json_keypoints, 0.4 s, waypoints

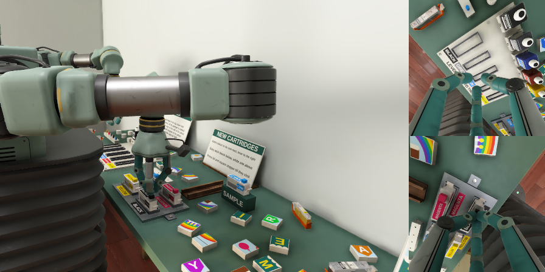R 327 -125 70, 0 0 -100, -100 4 0, 1, tips 0 -9 147, 7 4 147, -8 4 147. L 396 383 129, 0 0 -100, 100 -2 0, 17, tips 0 16 147, 14 -8 147, -14 -9 146. Base. Camera 42 -746 390, 56 79 -26, 82 -56 5
{"right": {"points": [327.5, -125.7, 189.7, 337.7, -125.7, 69.7, 316.6, -124.9, 69.7], "thumb": [0.0, -8.7, 146.9], "index": [6.6, 3.9, 147.4], "middle": [-8.2, 4.4, 146.9]}, "left": {"points": [395.4, 383.3, 248.9, 414.0, 382.8, 128.9, 377.1, 383.4, 128.9], "thumb": [0.0, 16.5, 146.7], "index": [14.5, -8.3, 146.7], "middle": [-13.9, -8.5, 146.4]}, "base": [0.0, 0.0, 0.000]}

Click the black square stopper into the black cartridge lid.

{"right": {"points": [327.5, -125.2, 181.7, 337.2, -125.2, 61.7, 317.2, -124.5, 61.7], "thumb": [0.0, -2.7, 145.2], "index": [-0.5, -0.1, 143.8], "middle": [-1.9, 1.4, 144.2]}, "left": {"points": [395.4, 383.3, 248.8, 414.1, 382.9, 128.9, 377.0, 383.5, 128.8], "thumb": [0.0, 16.2, 146.6], "index": [14.2, -8.6, 146.4], "middle": [-13.8, -8.6, 146.4]}}
